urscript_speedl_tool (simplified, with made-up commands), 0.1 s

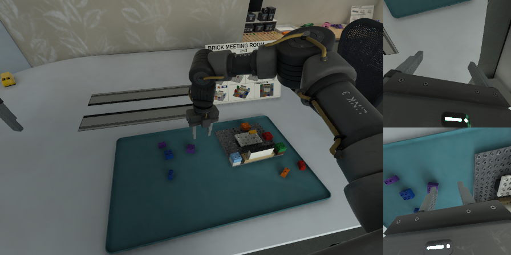R 40 509 484, 1 100 0, 96 -1 29, 50. L -410 274 225, 0 100 0, -19 0 -98, 110. Base. Camera 582, 0 70 71, 100 0 0

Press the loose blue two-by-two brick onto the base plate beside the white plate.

right: speedl(in_tool([-0.032, -0.231, 0.002, -0.01, 0.00, -0.07]), a=5)
right: rq_move(138)
left: speedl(in_tool([0.000, 0.000, 0.000, 0.00, 0.00, 0.00]), a=5)
left: rq_move(0)
set_base([0.000, 0.000, 0.00])
